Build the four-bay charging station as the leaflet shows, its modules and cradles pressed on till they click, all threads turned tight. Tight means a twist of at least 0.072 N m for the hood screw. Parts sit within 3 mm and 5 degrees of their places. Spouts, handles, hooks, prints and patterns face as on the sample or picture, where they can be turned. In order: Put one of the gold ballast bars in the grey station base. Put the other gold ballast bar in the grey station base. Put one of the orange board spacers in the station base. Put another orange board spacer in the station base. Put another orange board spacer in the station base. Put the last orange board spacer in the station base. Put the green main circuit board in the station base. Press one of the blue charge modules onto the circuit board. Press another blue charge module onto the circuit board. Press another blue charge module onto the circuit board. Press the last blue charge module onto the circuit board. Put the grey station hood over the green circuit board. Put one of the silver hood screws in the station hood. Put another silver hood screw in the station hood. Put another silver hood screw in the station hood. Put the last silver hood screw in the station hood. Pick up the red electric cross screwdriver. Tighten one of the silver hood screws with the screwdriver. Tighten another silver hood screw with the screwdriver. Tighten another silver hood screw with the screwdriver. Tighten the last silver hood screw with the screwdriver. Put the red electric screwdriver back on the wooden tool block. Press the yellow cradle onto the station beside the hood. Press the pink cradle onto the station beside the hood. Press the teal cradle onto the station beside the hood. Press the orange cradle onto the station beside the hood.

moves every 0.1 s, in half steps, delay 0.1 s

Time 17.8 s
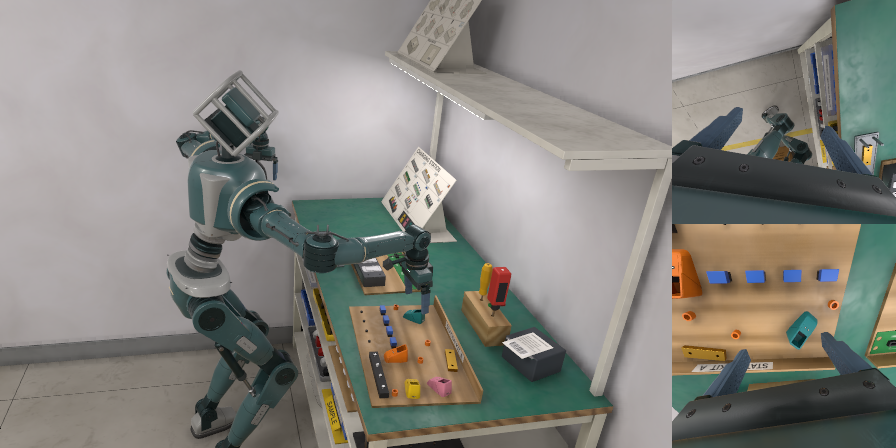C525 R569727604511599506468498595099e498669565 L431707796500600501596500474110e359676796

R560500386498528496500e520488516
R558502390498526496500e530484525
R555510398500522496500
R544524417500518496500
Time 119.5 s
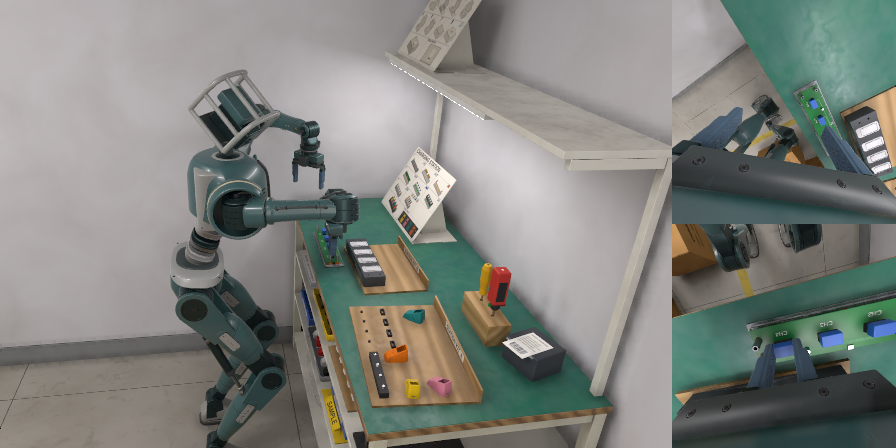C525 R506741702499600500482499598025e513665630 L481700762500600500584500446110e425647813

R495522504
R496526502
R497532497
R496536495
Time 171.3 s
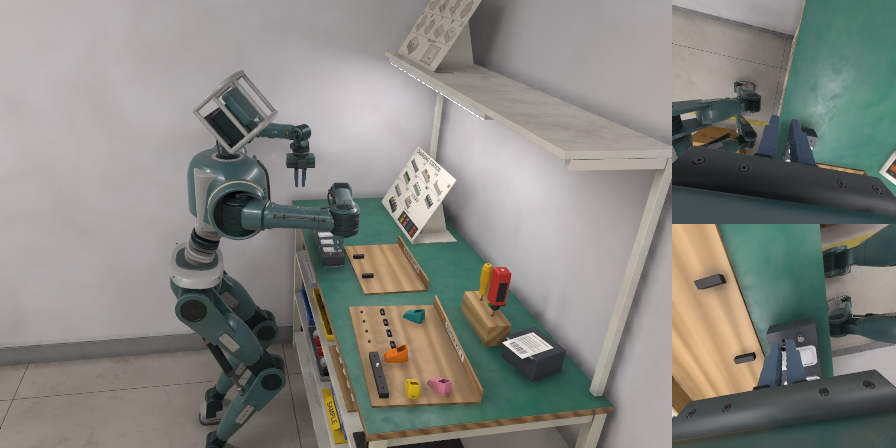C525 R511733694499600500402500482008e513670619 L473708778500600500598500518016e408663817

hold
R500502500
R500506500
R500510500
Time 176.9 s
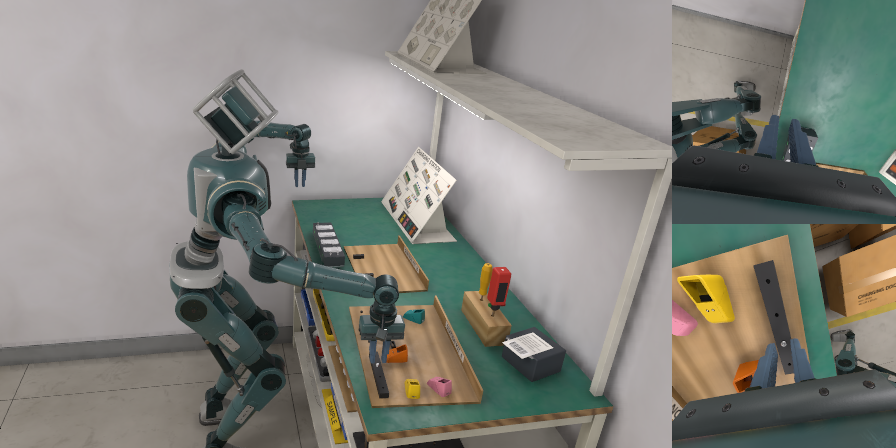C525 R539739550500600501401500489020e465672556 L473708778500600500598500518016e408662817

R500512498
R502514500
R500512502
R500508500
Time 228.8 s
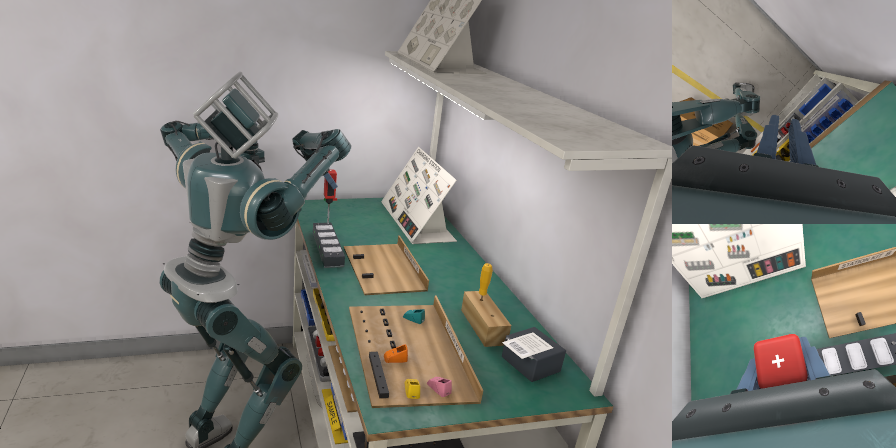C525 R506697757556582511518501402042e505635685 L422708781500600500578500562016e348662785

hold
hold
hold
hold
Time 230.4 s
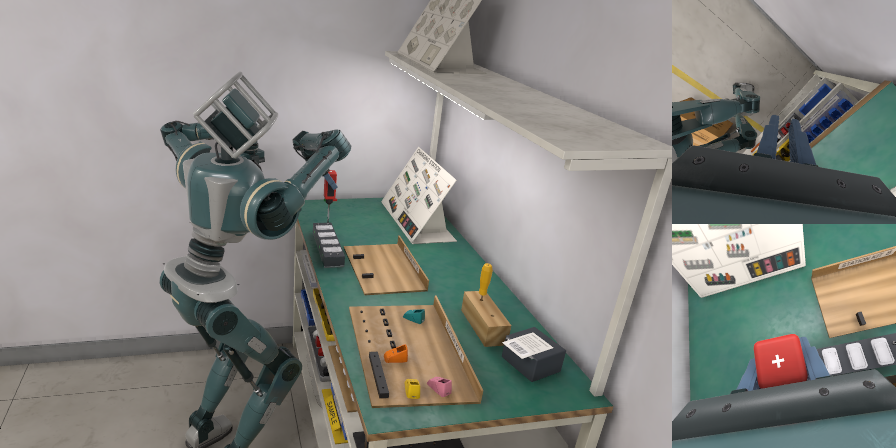C525 R506698758556582511518501402042e505635685 L422708781500600500578500562016e348662785

R500514498
hold
hold
hold
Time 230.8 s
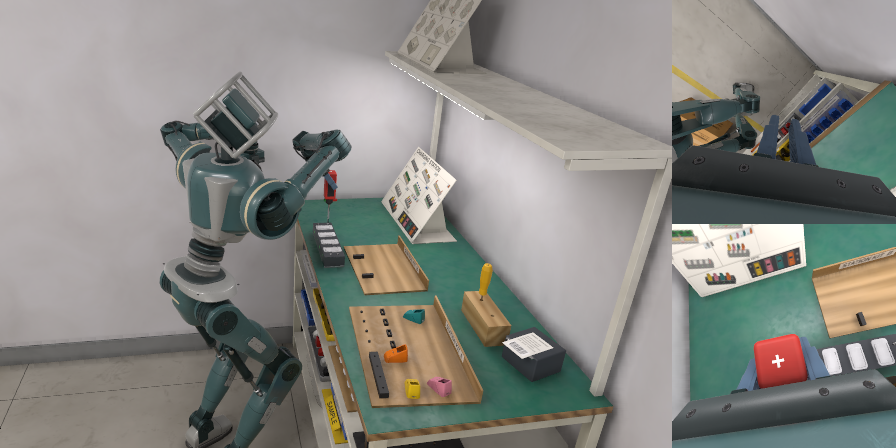C525 R506698758556582511518501402042e505635685 L422708781500600500578500562016e348662785

hold
R500514500498502500500
hold
hold
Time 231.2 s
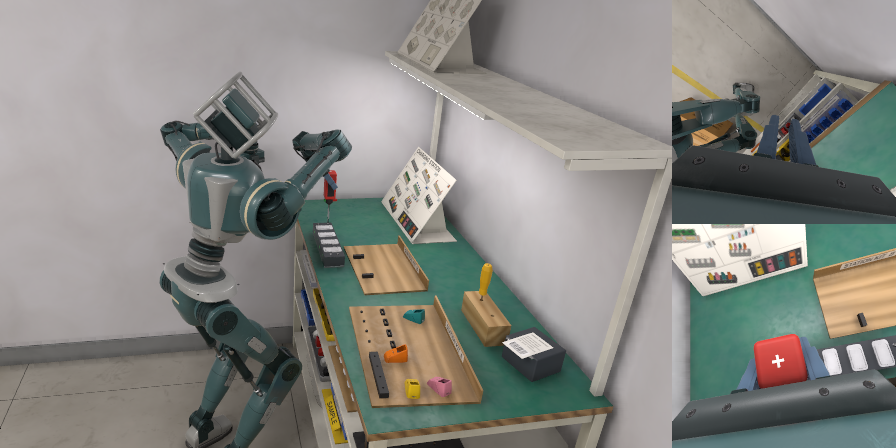C525 R506698757556582512520501402042e505635685 L422708781500600500578500562016e348662785

R502506500498496502500
R502494502500490502500
R500468502
R502436498
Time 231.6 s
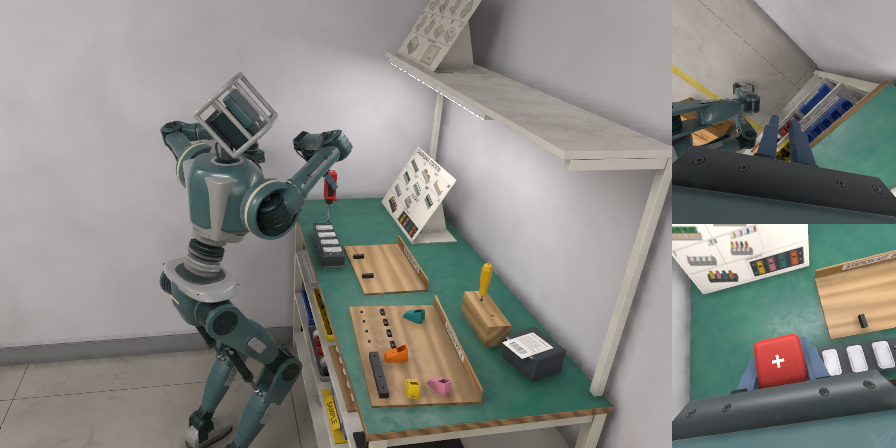C525 R506698758556582513521501402042e506635684 L422708782500600500578500562016e348662785

R511410479
R522406457500502500500
R539428426500504500500
R550456404
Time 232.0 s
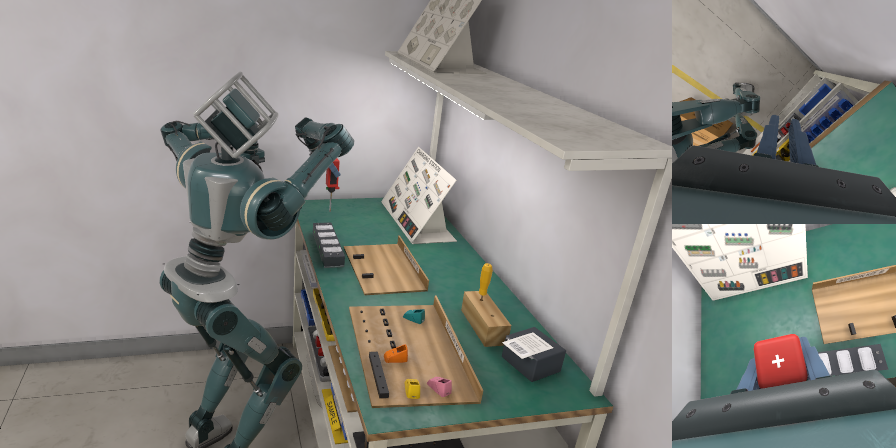C525 R509682754555582514523501403042e507628677 L422708782500600500578500562016e348662785

R557482391498506500500
R559494387498506500500
R559500385498506500500e543496390
R559500385500506500500e537500384
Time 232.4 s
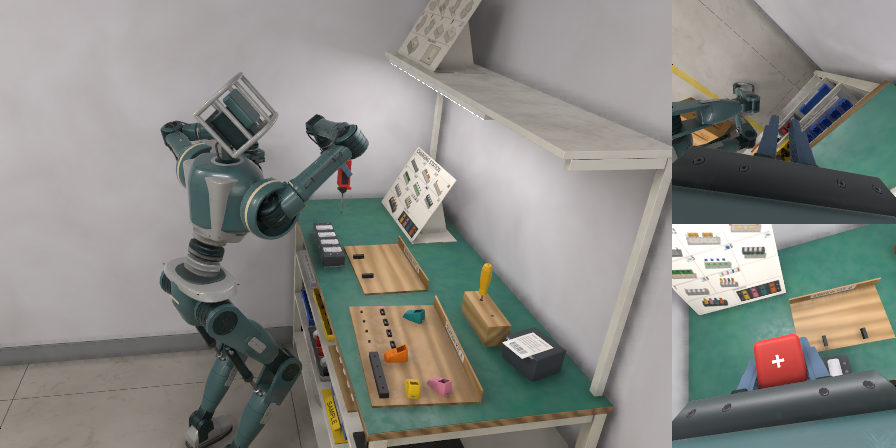C525 R518676735555582512521501402042e518623657 L422708781500600500578500562016e348662785

R559498385500508500500e531510385
R559500387500508500500e527520385
R559500387498508500500e519528383
R559498385498508500500e513536381
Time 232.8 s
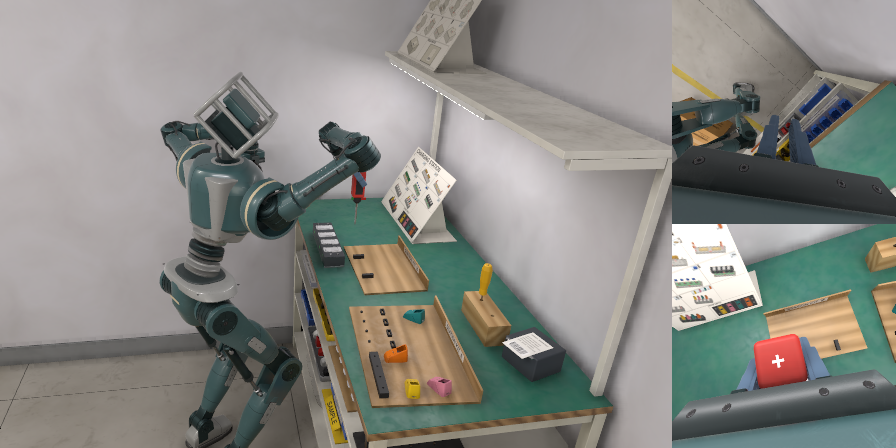C525 R532676709556582510516501401042e525625632 L422708782500600500578500562016e347662785

R559498385498508500500e507546382
R561500389500508500500e499552386
R565500391500508500500e493560392
R569498395500508500500e488564402
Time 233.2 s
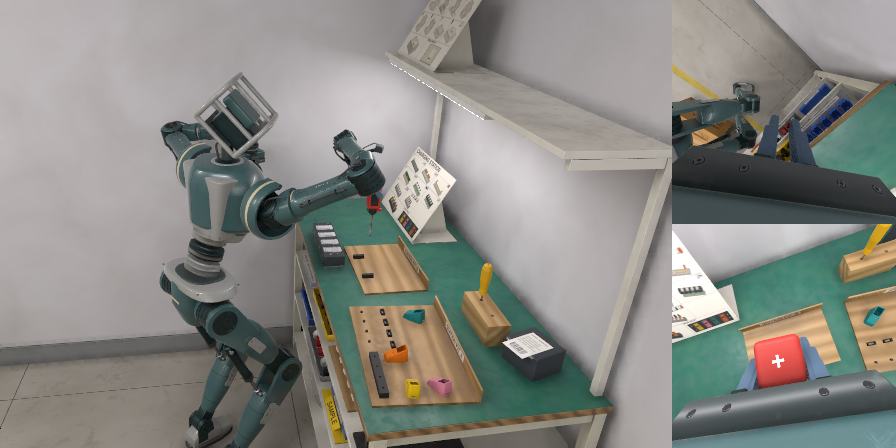C525 R545676685556582507511501401042e526635608 L422708781500600500578500562016e348662785

R578498398498508500500
R584498402498508500500
R588498406498508500500
R590498410500506498500
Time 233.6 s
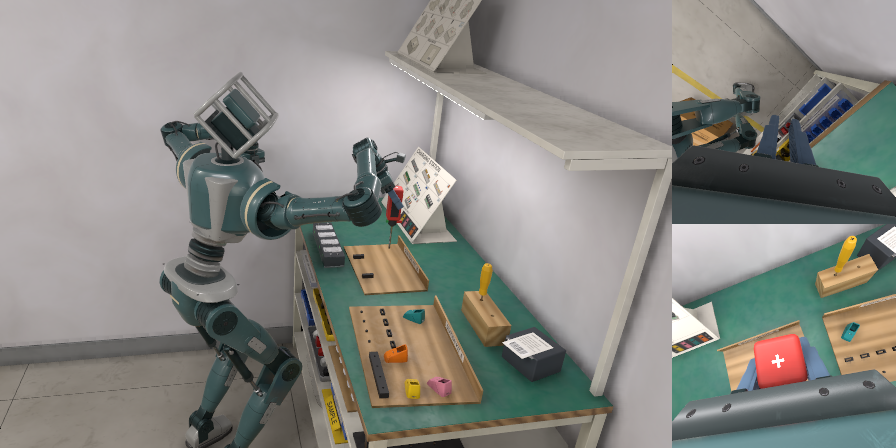C525 R560676664556583504506501400042e523649590 L422708781500600500578500562016e347662785

R592498410500506498500
R592498410500508500500
R592498410498508500500
R592496412498508498500
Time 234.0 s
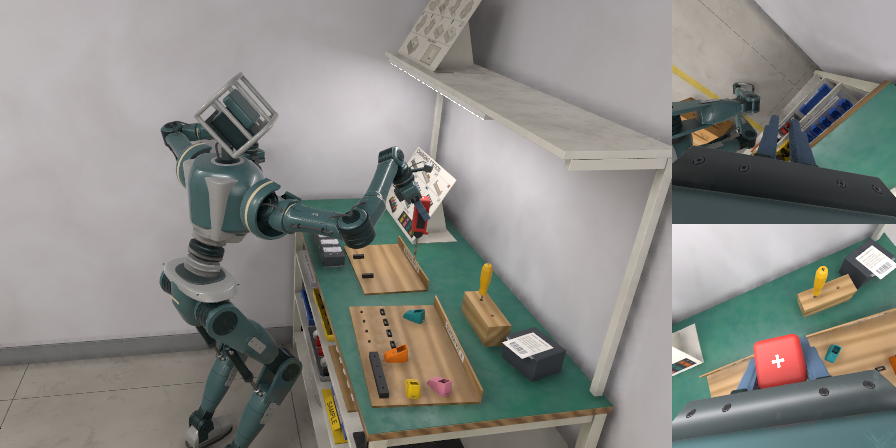C525 R579676646556583502501501400042e520659581 L422708781500600500578500562016e348662785

R592496410500506498500
R592496410500506498500e498500498
R592496410500506500500e500486504
R590494412498506498500
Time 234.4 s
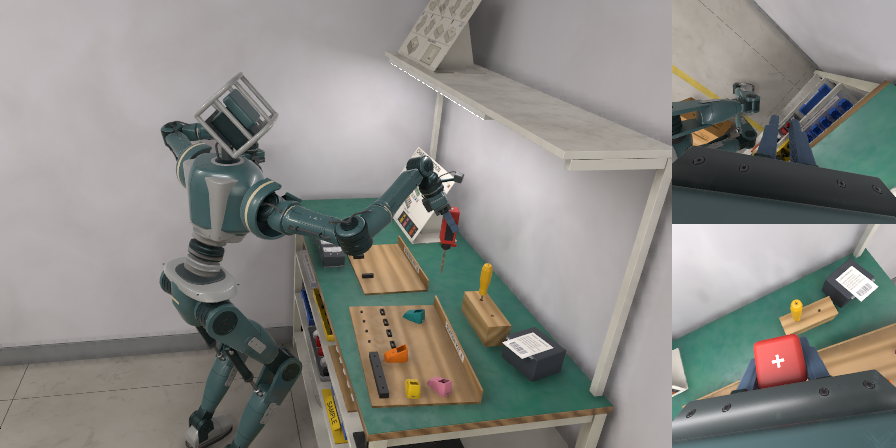C525 R596676629557582499497501400042e519662580 L422708782500600500578500562016e348662785

R590496412498506498500
R590500412500506498500
R585512420500504498500
R571524433498504498500
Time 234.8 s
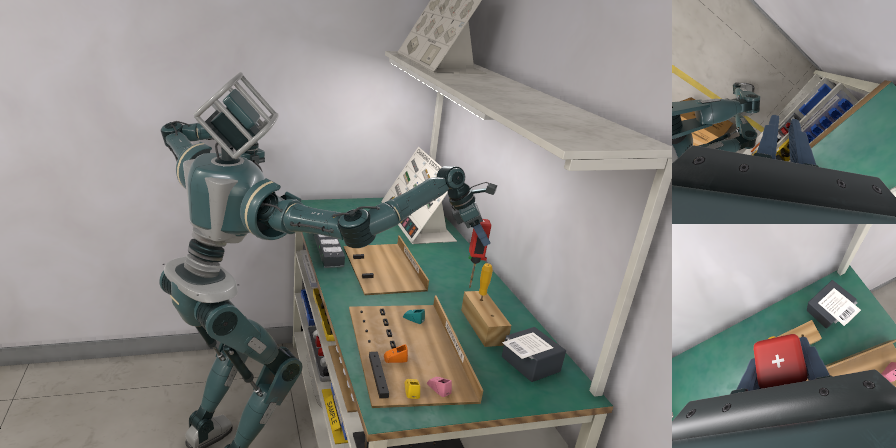C525 R617677608556583497492501400042e521658583 L422708781500600500578500562016e348663785

R550538454
R531544473
R515538487
R504524498
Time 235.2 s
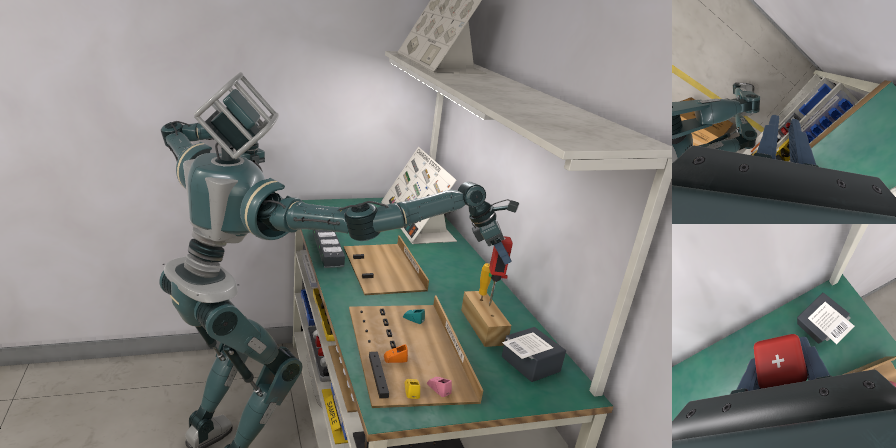C525 R628685597557582495491501400042e525657589 L422708781500600500578500562016e348663785

R500510502
hold
hold
hold
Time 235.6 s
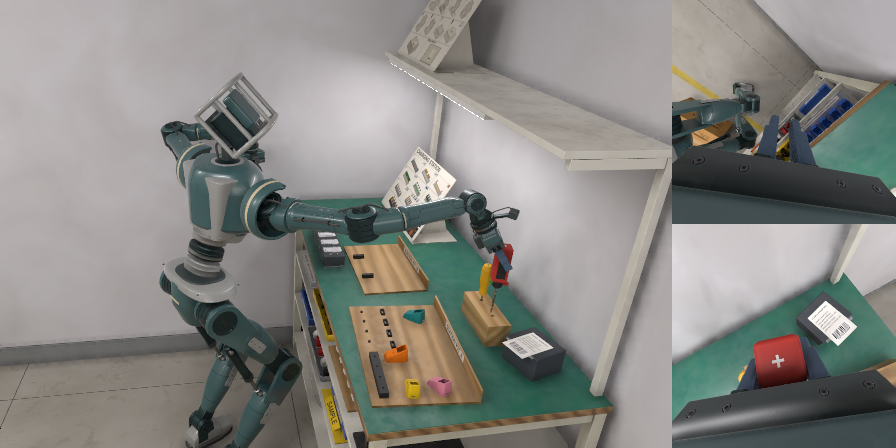C525 R629689597557582495491501400042e525658588 L422708781500600500578500562016e348663785

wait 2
R502500502
R508502508502500500500
R508502508
R504500506502500500500
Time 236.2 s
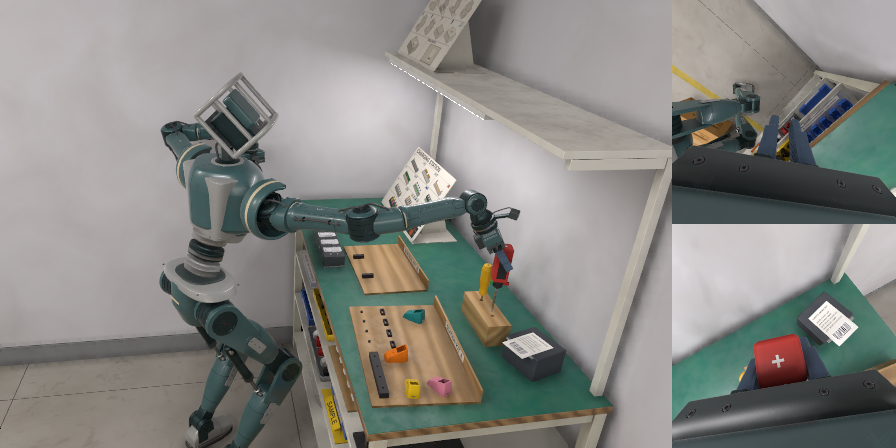C525 R630689597557582495490501400042e526658589 L422708781500600500578500562016e348663785

R500504502
R500512500
R500518500
R498516500
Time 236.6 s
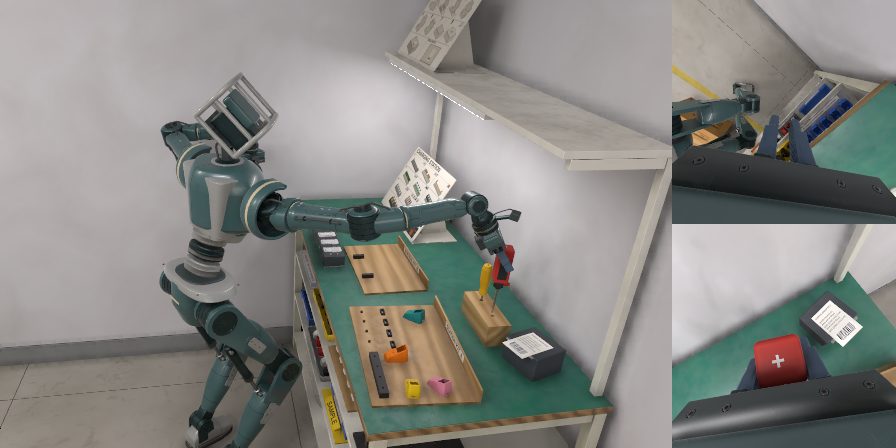C525 R630691598557582496490502400042e526658590 L422708781500600500578500562016e348663785

R498520500
R498530500
R498542500
R498548498
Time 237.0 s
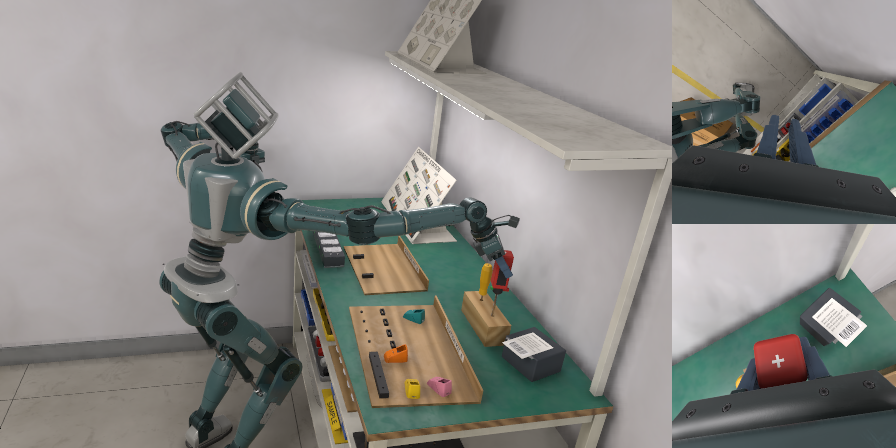C525 R631695598558582496490502400042e526660589 L422708782500600500578500562016e348663785

R498542500
R496534500
R496528500500500500500
R498522500
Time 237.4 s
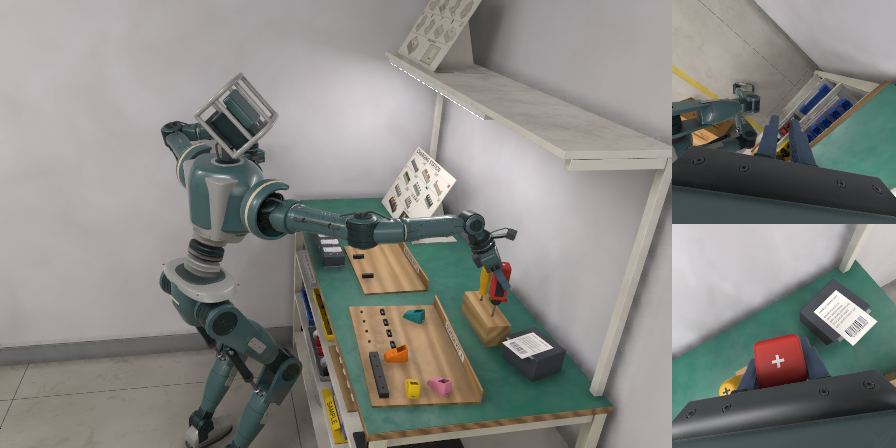C525 R631705598558582496490502400042e525663587 L422708781500600500578500562016e348663785

R498512500
hold
hold
hold
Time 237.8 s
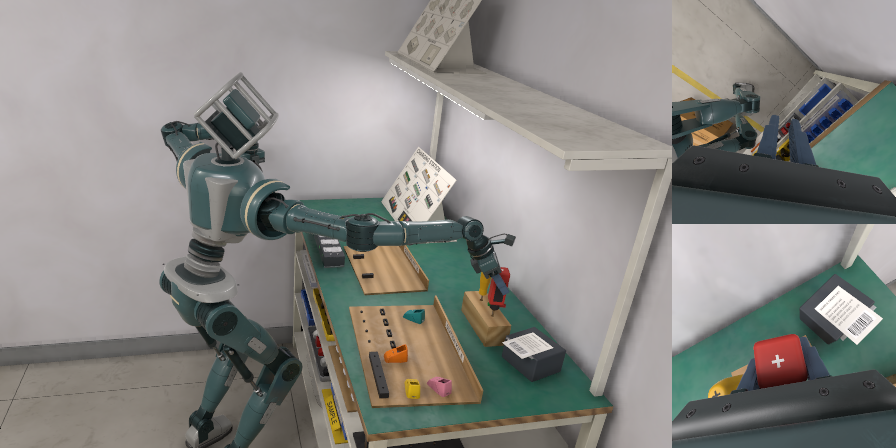C525 R630708598558581496490502401042e525664587 L422708781500600500578500562016e348663785

R498498500500500502514
hold
hold
R500500500500500500500
R500488500
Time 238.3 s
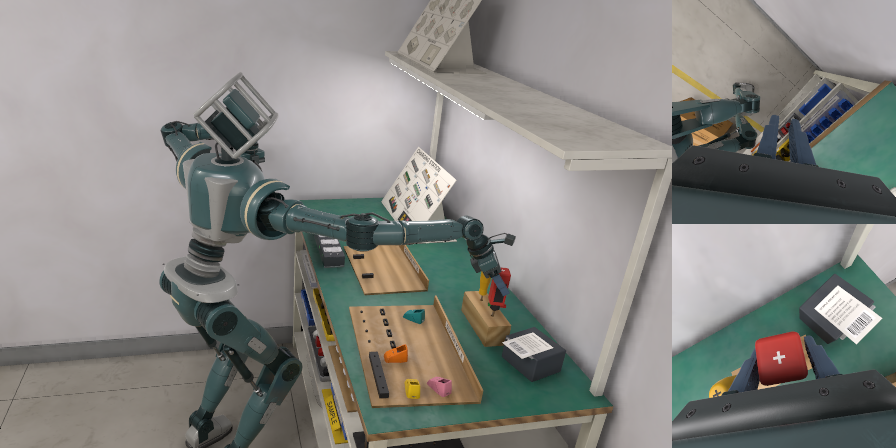C525 R630708598558582496490502401056e525664587 L422708782500600500578500562016e348663785

R500466500
R500440500
R500422500
R500420500500500500494
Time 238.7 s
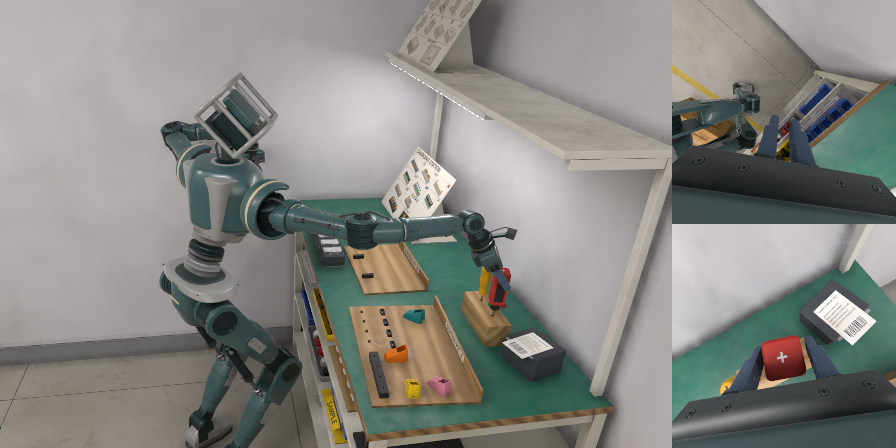C525 R630701598558582497490503401056e525662587 L422708781500600500578500562016e348663785

R500426500
R502440500
R502456500
R500474500
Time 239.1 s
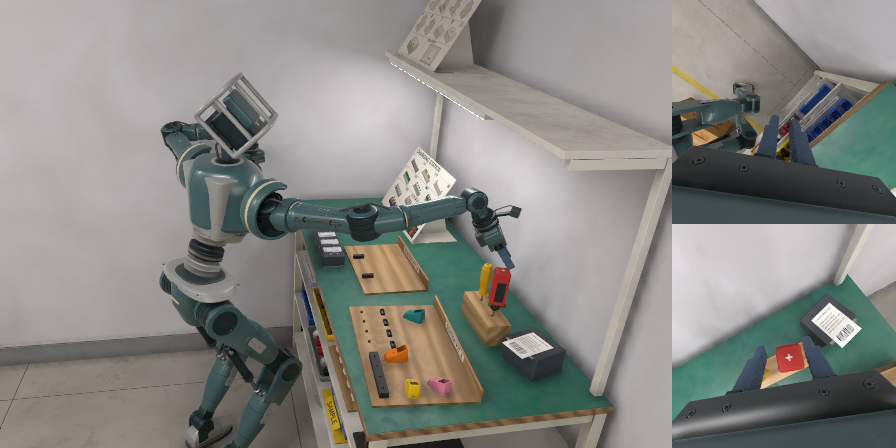C525 R630686598558582497490503400050e526657591 L422708782500600500578500562016e348663785

R500488500
hold
hold
hold
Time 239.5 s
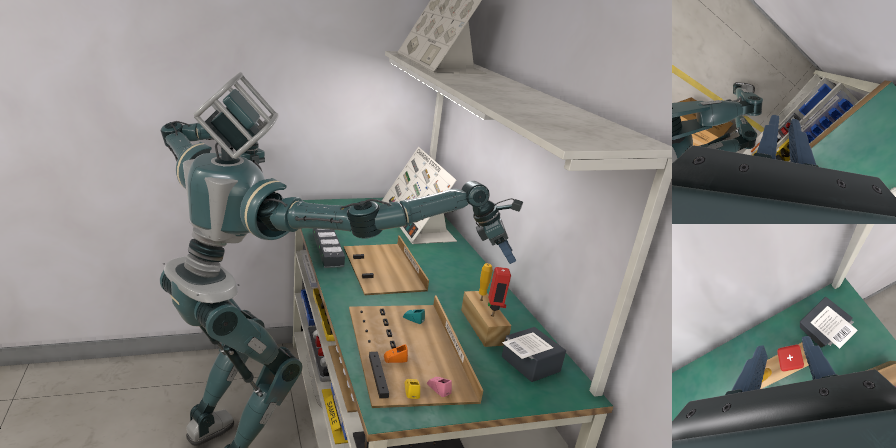C525 R631682598558582496490503400050e527656592 L422708782500600500578500562016e348663785

B499498495
B497494481
B495489463
B493485448
B492484444
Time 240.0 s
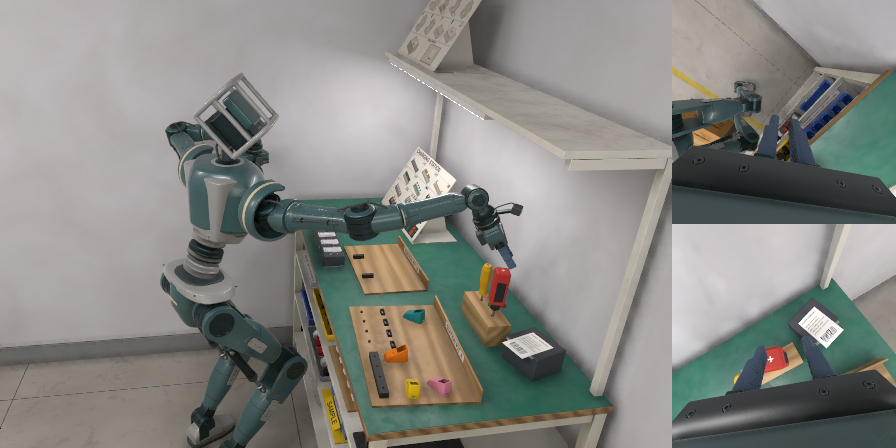C525 R627682585558581493485502401050e523656584 L429708779500600500581500558016e354663786

B493486450
B495490466
B498495485
hold
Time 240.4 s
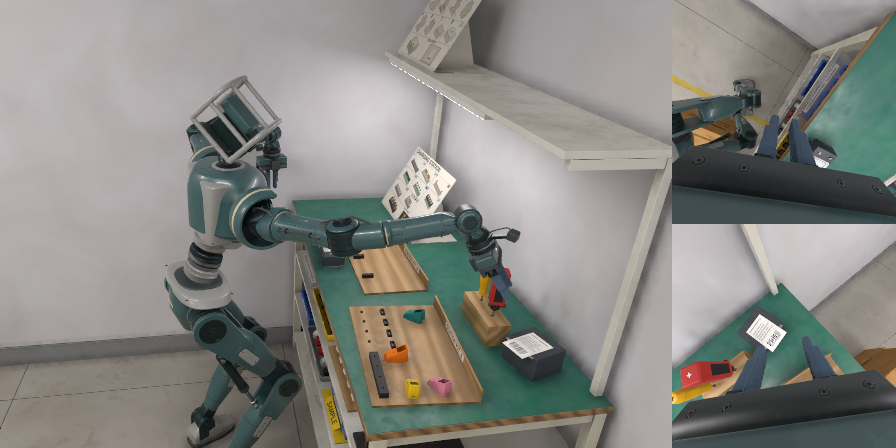C525 R616683551556582486472503404050e512656563 L445708770500600500588500547016e373662787

hold
hold
hold
hold
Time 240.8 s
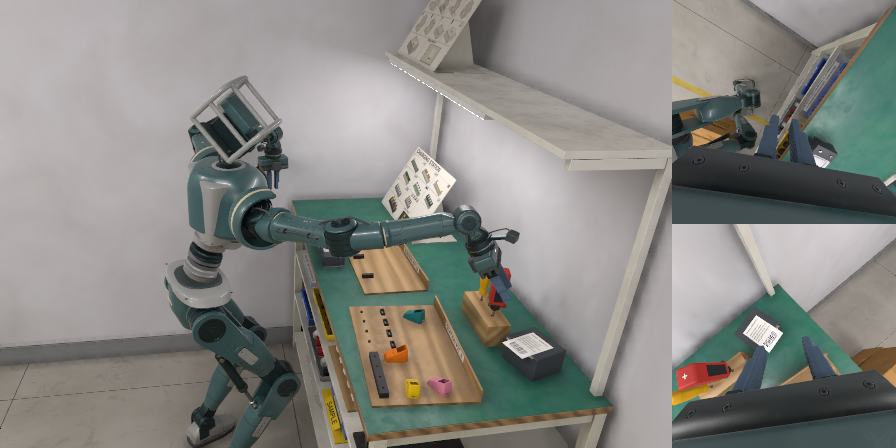C525 R615682549556581485471503404050e512656562 L446708769500600500589500546016e374663787

hold
R478520493501510504500
R455542484504522509500
R436560474508536515500
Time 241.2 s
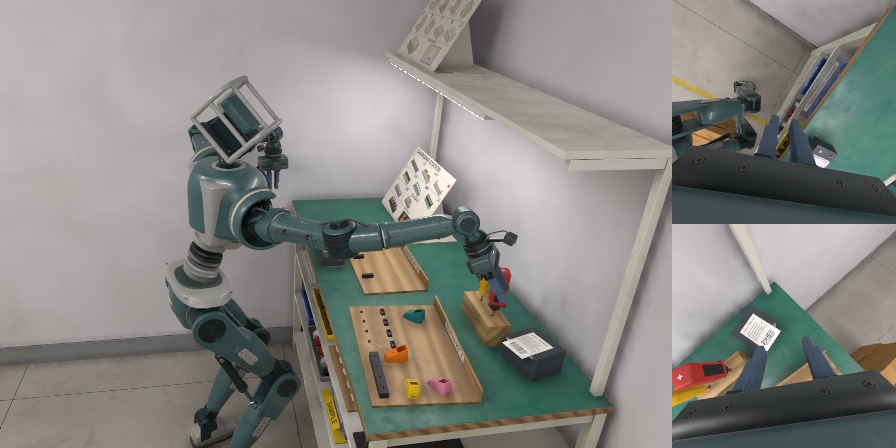C525 R612685548554583483467502406050e511657561 L446708769500600500589500546016e374663787

R430566474509544520500
R428566476512548522500
R431564478513548519500
R433560479514548517500
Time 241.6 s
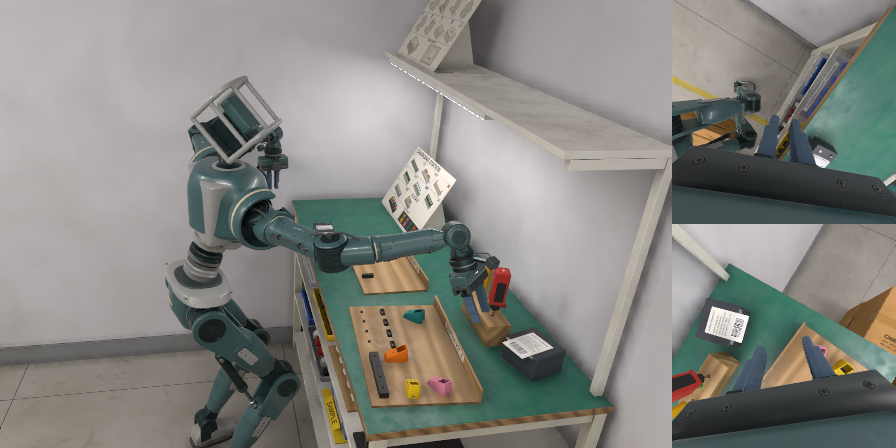C525 R598698542535590476439502421050e505663555 L446708769500600500589500546016e374663786

R436558481516548517500
R437556485518548516500
R438556484520548514500
R438556484521548511500
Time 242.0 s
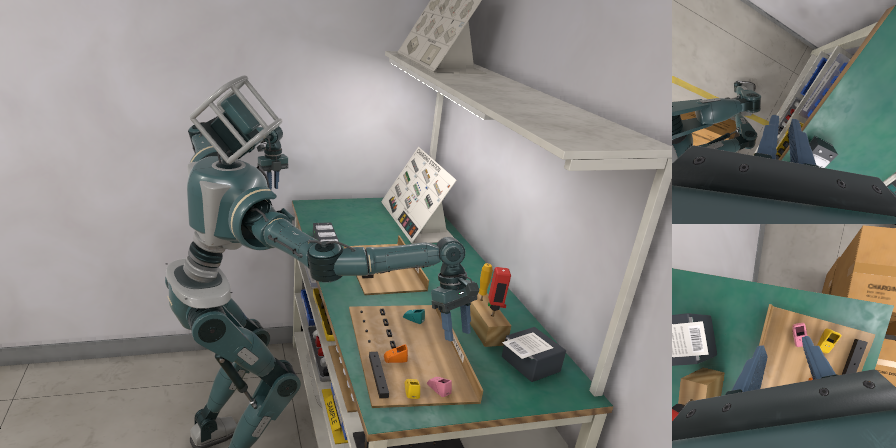C525 R584711539516596478415502447050e502667551 L446708769500600500589500546016e374663787

R437556485521548511500
R435560485523548509500
R434564483522546507500
R438562484519542503500e455542478
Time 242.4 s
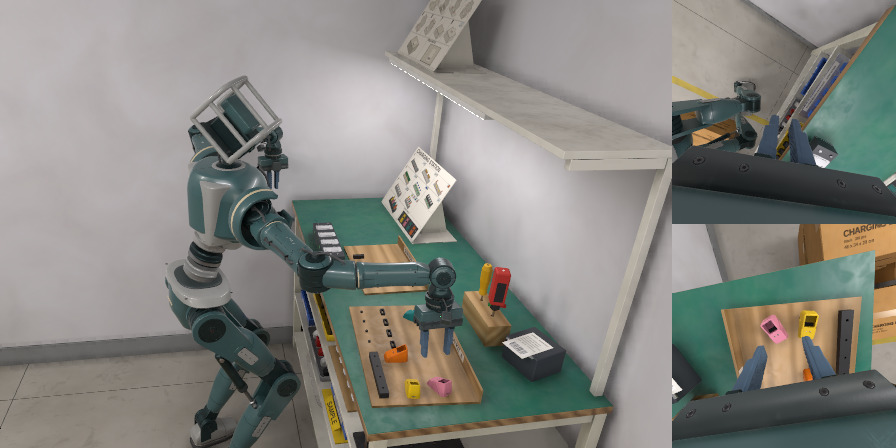C525 R571723535503599490402501480050e496672547 L447708769500600500589500546016e374663786

R447558486517534502500
R465548492513522501500
R480536495506510501500
R494518499
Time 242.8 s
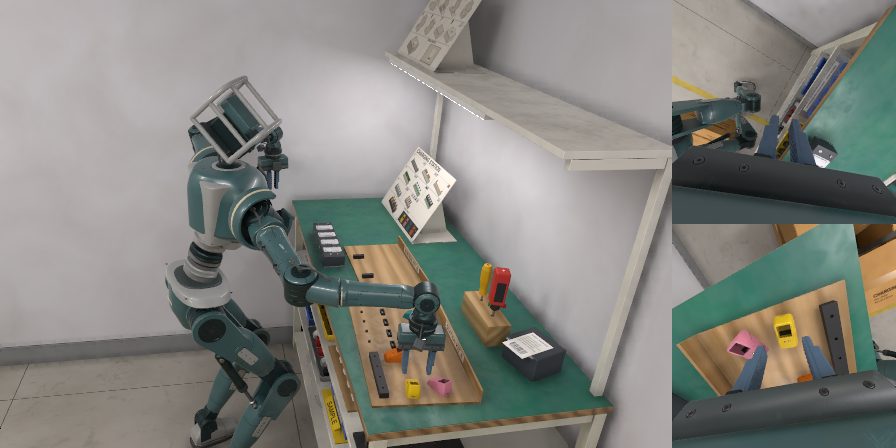C525 R561734533501600501400501501050e487680543 L446708769500600500589500546016e374663787

hold
hold
R500504500
R500512500500502500500
R500530500
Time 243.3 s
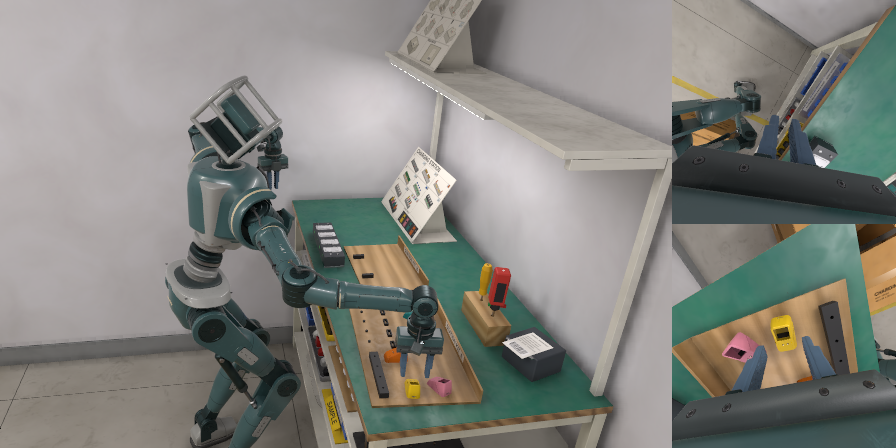C525 R561736533501600501400501501050e486680543 L446708769500600500589500546016e374663787

R500548500
R500548500
R500536500e504488501
R500524502e504486501
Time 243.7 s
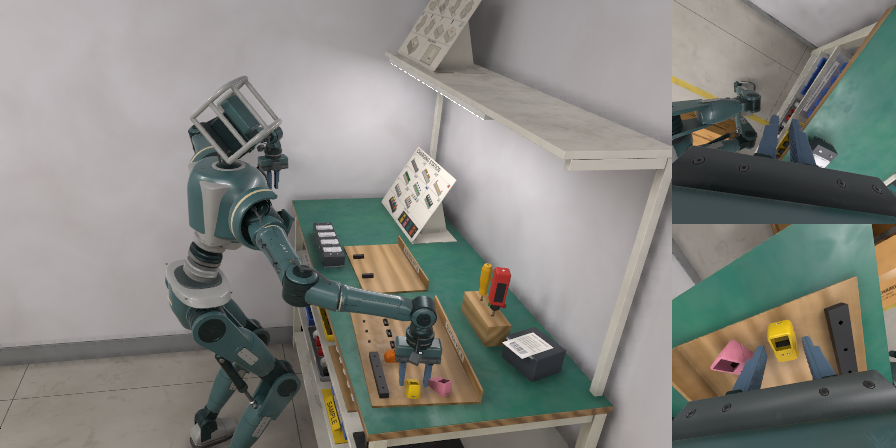C525 R561744533500600501400500503050e487680543 L447708769500600500589500546016e374663787

R500516502
R500508500
hold
hold
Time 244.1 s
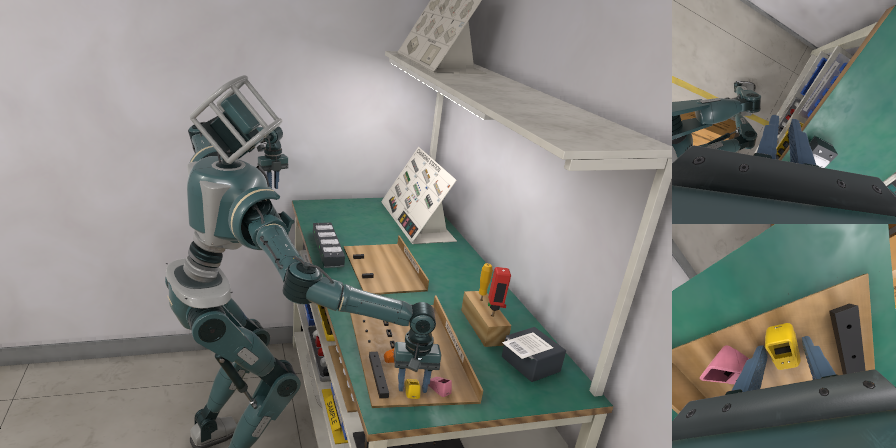C525 R561748533501600501400501503050e488678543 L447708769500600500589500546016e374662787

R500500500500500500460
R500500500500500500460
R500500500500500500460
R500500500500500500461
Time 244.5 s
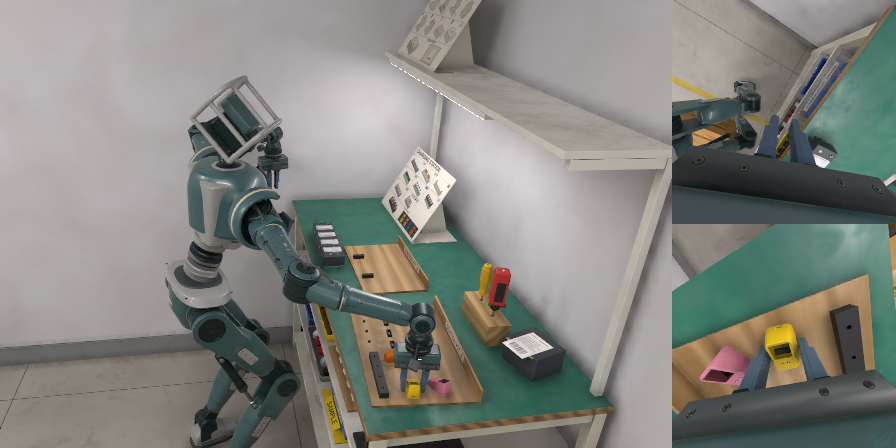C525 R561748533501600501400501503035e488678543 L446708769500600500589500546016e374662786

hold
hold
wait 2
R499470502500498500500
R497440511500496500500
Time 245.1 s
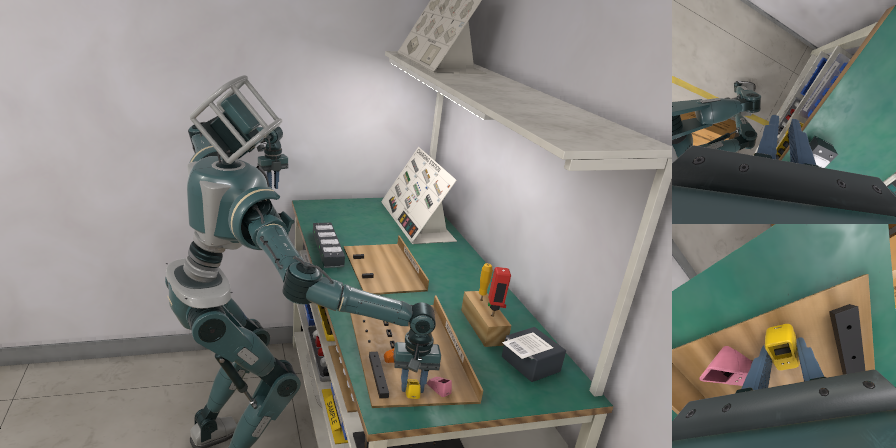C525 R560748533500600501400500502034e488678543 L446708769500600500589500546016e374662786

R490420535500492500500
R484420562498486500500
R474440589498480500500
R469468609500478502500e480514495
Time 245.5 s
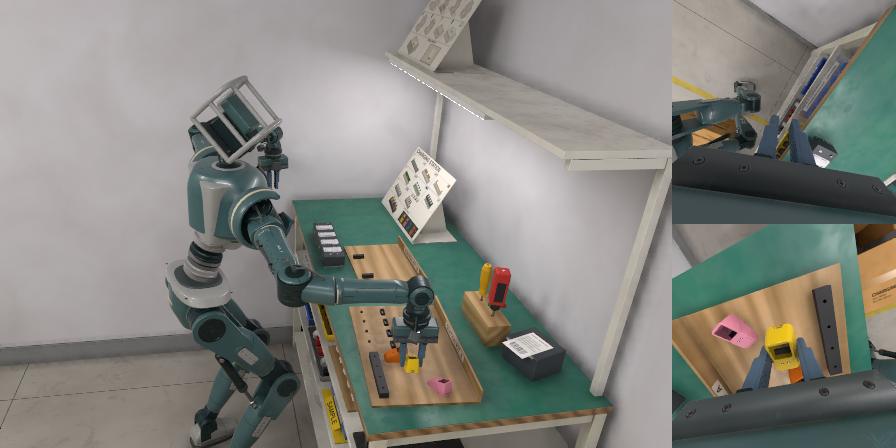C525 R559733540501600501400501496034e483679542 L446708769500600500589500546016e374662787

R465490618502476501500
R464498622502476501500
R463500625500474502500
R465500626502472501500e516494504
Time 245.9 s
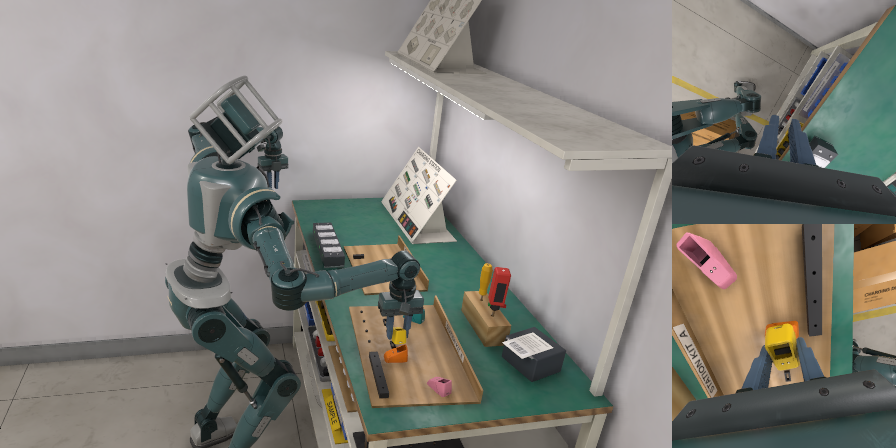C525 R550729566501600500403501478034e480681541 L446708769500600500589500546016e374663787

R465502624502470501500e525494508
R465502624502470501500
R465500624500470500500
R465502624500468502500
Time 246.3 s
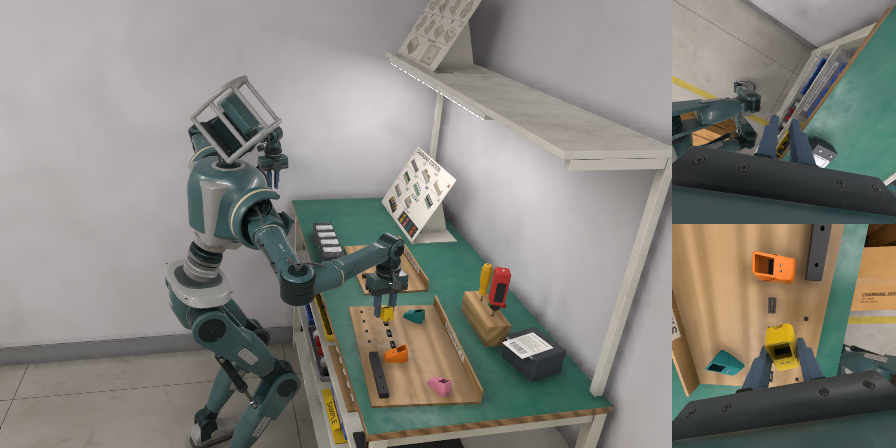C525 R543729592500600501409500458034e485679542 L446708769500600500589500546016e374662787

R465502624502468501500
R465502624502468501500
R463500625502466501500
R463498625502466501500e583454568
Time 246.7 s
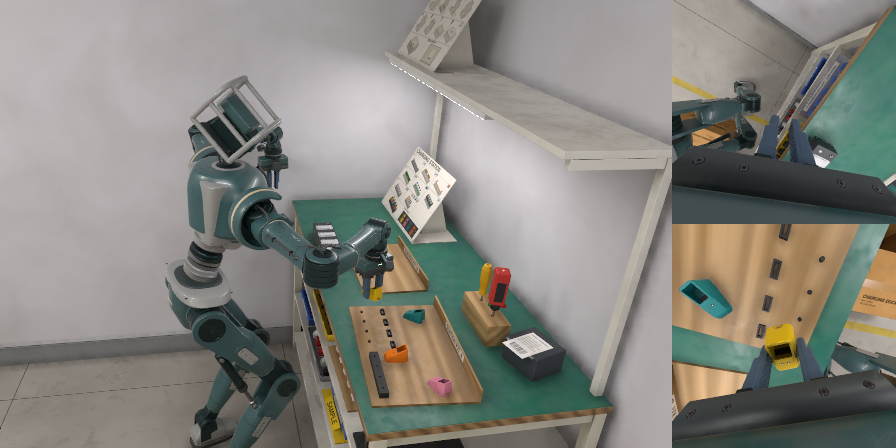C525 R535729617500600500422500438034e499671549 L446708769500600500589500546016e374662787

R465500624502466500500e585450586
R466500622502466500500e580448598
R464500622500466502500e576458609
R464500622500466502500e567466615
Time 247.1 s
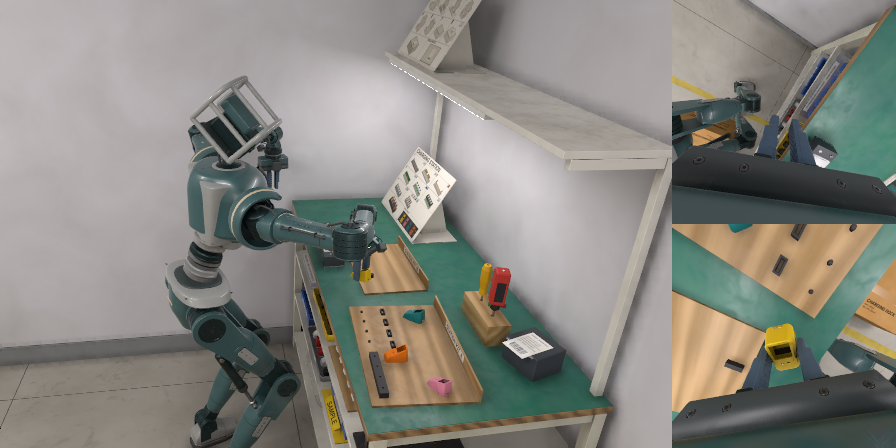C525 R529728639500600500437500423034e516661566 L446708769500600500589500546016e374663787

R465500624502468501500e557474622
R466500624502468500500e544476629
R466498624502468500500
R466500622502468500500
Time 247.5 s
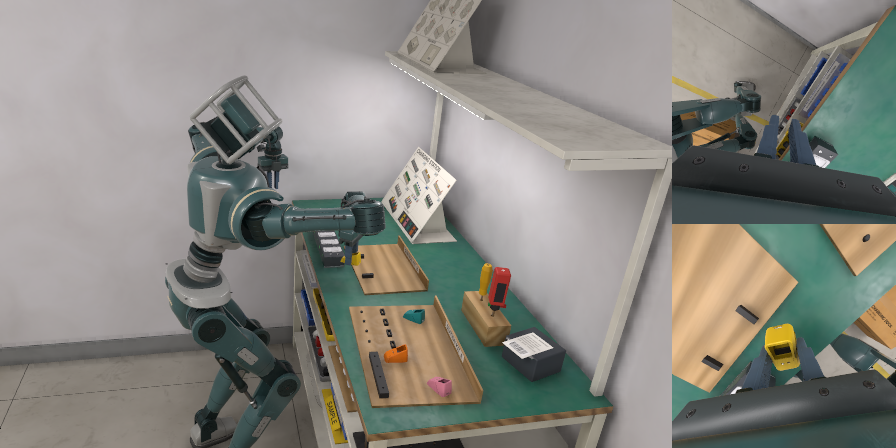C525 R521728667499600500460499409034e528655592 L446708769500600500589500546016e374663787

R466500622500468502500
R466500622500468500500
R464498622502470500500e489500624
R466498622502472500500
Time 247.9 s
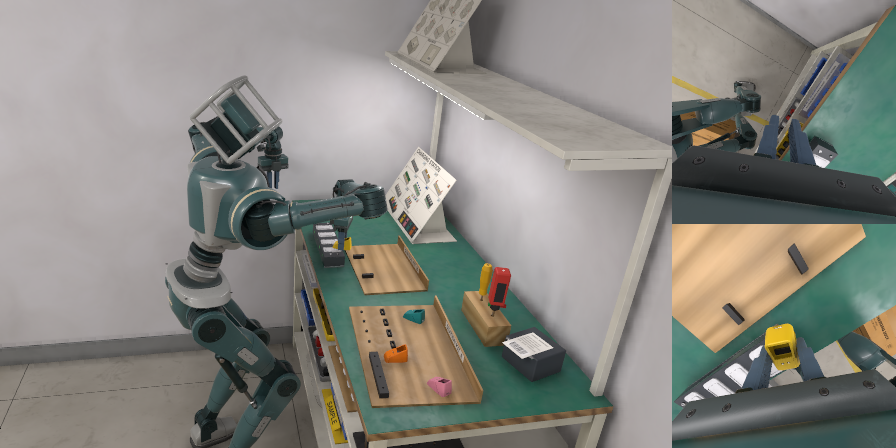C525 R513728692499600499482499402034e531654619 L447708769500600500589500546016e374663787

R466498622502474500500
R466500622502474500500
R466500622502474500500
R467500619500476500500
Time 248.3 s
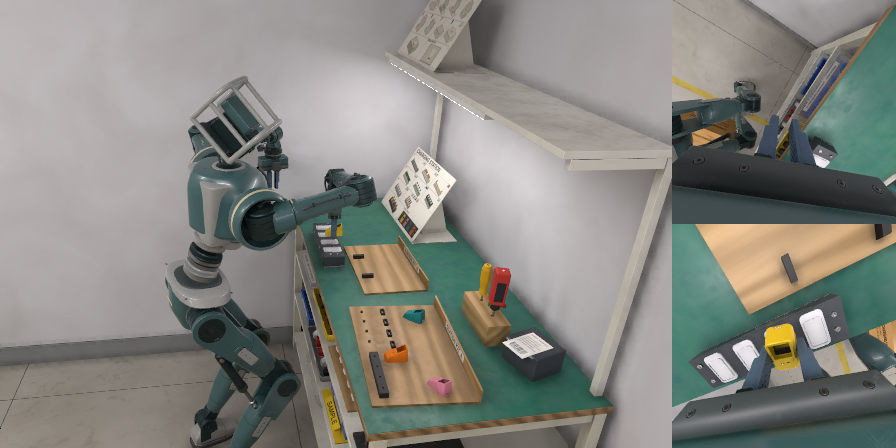C525 R506728718499600500501500400034e526656644 L447708769500600500589500546016e374663787

R469500610500480500500
R473502599502484500500
R481508581502488500500
R487514563501490498500
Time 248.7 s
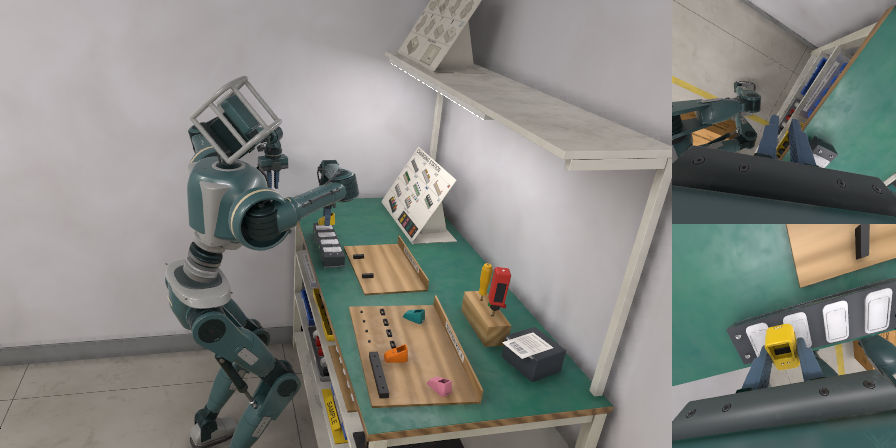C525 R499728740498600500515500401034e513662665 L446708769500600500589500546016e374663787

R493516539
R498516519
R503512505
hold
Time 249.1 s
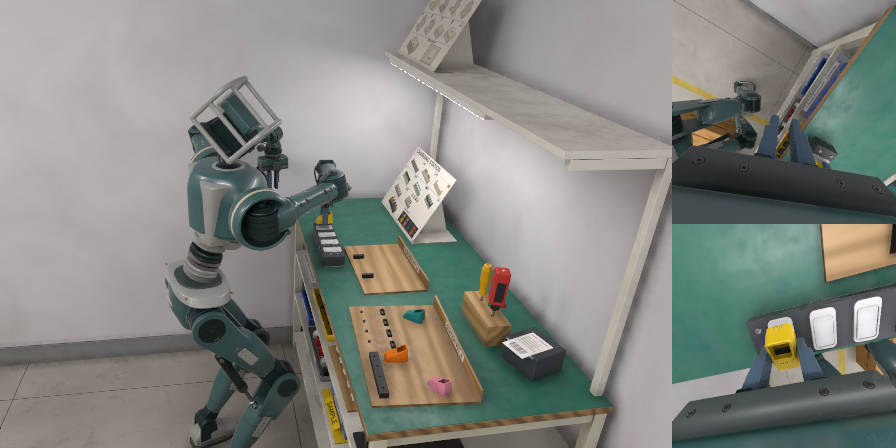C525 R498732747499600500518500402034e505666674 L446708769500600500589500546016e374663787

hold
hold
R500506498
R498514499
R498518499
